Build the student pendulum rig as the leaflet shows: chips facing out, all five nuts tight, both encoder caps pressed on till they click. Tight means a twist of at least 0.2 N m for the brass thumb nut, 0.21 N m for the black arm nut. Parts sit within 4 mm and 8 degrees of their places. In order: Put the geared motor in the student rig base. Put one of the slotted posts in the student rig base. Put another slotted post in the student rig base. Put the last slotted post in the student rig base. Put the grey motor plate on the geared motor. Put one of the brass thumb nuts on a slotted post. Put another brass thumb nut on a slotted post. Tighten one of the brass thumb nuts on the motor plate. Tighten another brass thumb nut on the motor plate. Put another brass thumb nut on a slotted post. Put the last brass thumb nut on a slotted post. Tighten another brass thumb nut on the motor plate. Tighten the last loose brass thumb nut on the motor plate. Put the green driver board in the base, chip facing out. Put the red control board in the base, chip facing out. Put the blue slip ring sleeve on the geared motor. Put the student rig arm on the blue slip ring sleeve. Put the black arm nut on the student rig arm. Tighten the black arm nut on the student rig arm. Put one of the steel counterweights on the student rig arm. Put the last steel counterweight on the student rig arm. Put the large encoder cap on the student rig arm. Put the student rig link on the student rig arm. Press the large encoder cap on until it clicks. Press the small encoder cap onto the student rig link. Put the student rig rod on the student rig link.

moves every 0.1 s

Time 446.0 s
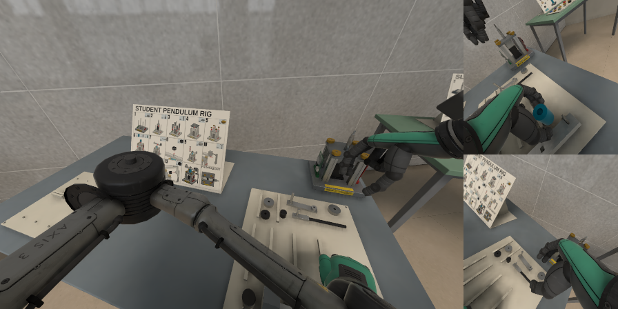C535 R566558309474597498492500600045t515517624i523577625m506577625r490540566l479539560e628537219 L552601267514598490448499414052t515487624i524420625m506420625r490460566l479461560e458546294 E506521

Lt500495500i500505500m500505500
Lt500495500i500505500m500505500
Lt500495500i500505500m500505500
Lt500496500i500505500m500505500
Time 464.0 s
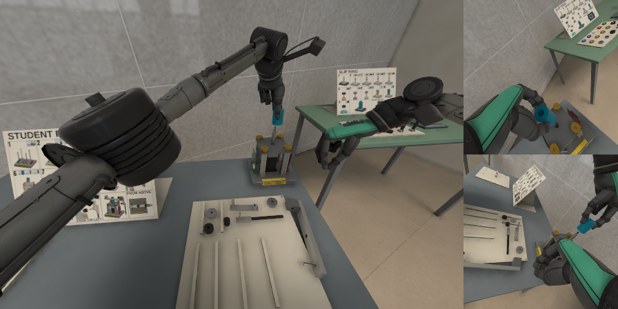C535 R567568335487599489414495551000t515542624i524552626m506553626r490540566l479539560e616538251 L537547374517598497481500402026t516475624i524434626m507435626r490457556l478459551e468522291 E506521

R517493522499518499500t503528486i496486493m499487492r500500497
R517493523499519499500t504529485i496486493m499487492r500500497l501500497
R517493523499519499500t504527486r500500497l501501497
R517494522499518499500i498485493m497488493r500500497
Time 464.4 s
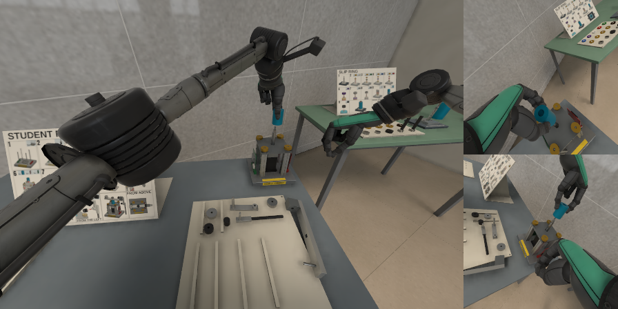C535 R574565344485598491431496572000t514545623i519553625m506551624r490540562l479540556e615537253 L537547374517598497481500402026t516475624i524434626m507435626r490457556l478459551e468522291 E506521

R515494519499516499500t505527486r500500497l500500498
R512495516499513499500r500500497l500500498
R508496510499509500500l500500498
R503498504500504500500r500501497l500501498
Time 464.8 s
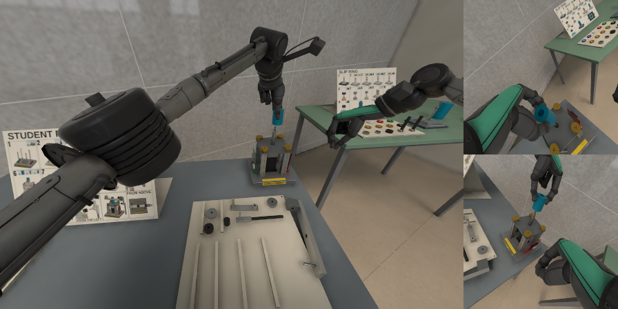C535 R580563351484598492446498584000t513545623i518552625m507551624r490540559l479540554e613535256 L537547374517598497481500402026t516475624i524434626m507435626r490457556l478459551e468522290 E506521

Rl500501498
R500499499l500501498
Rr500501499
Rl500501499
Rr499502499
L499501500500500501500
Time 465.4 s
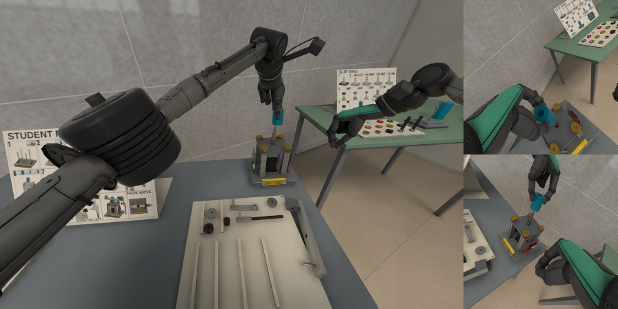C535 R580563351484598492447498585000t514545623i518552625m507551624r490542556l478542551e613535255 L537547374517598497481500402026t516475624i524434626m507435626r490457556l478459551e468522291 E506521

L499503500501500502500
L499504501501500502500
L499505501501500502500t501483496i499511496m499506498e500497500
Re500496500 L499505500501500502500e498497501
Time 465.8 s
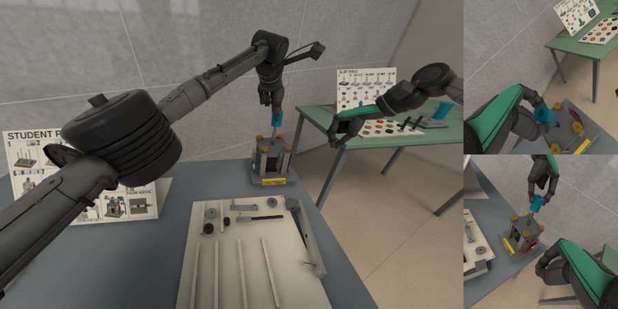C535 R580563351484598492447498585000t514545623i518552625m507551624r490543556l478542551e613535255 L537549374514599498481501402026t515475624i524434626m507435626r490457556l478459551e468522290 E506521

L499505500e497499501
L500507500e497501501
L500508500e497502502
L500508500e496503502
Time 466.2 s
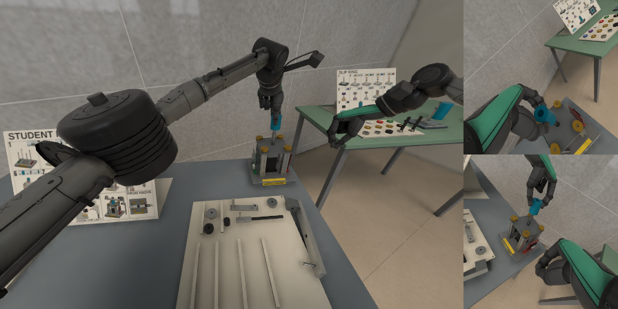C535 R580563351484598492447498585000t514545623i518552625m507551624r490543556l478542551e613534255 L536552374513599498481501402025t514475624i524434625m506435625r490457556l478459551e467522291 E506521

L500507500
L499506499
L499505499
L500504499t503483496
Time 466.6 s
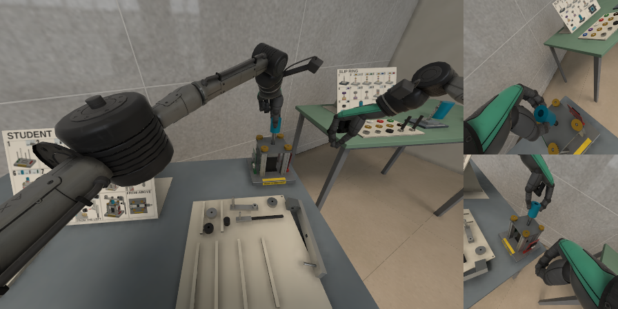C535 R580563351484598492447498585000t514545623i518552625m507551624r490543556l478542551e613534255 L536555374513599499481501402025t514475624i524434625m506435625r490457556l478459551e465523292 E506521

L500504500
L500503500
hold
hold
